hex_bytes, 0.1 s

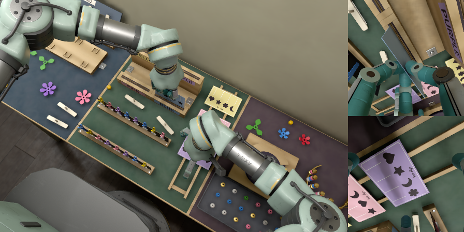R 97 851 199, -1 100 -1, -100 -1 -5, 135, tips 0 -76 147, 65 37 147, -66 38 146. L 7 782 380, 6 100 0, 50 -3 87, 0, tips 0 7 147, 6 -5 146, -6 -5 146. Base. Camera 897, 3 93 36, 100 -3 0

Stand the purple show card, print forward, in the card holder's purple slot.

8037F38438008008000B88008008008008008008008008007FA805828800800800FFF800800800800800800800800800800800800
